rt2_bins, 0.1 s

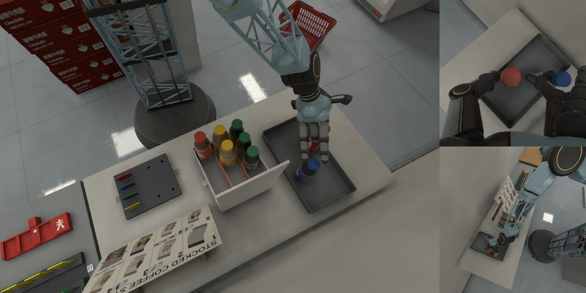R 653 582 194, 32 42 -85, 82 -57 3, 52, tips 0 -39 176, 30 124 157, 0 37 178, -30 125 157. Base. Camera 913 184 902, -38 5 -93, 24 97 -4

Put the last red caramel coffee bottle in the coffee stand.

0 128 128 128 128 128 128 170 128 130 128 128 128 128 128 126 128 128 128 128 128 128 128
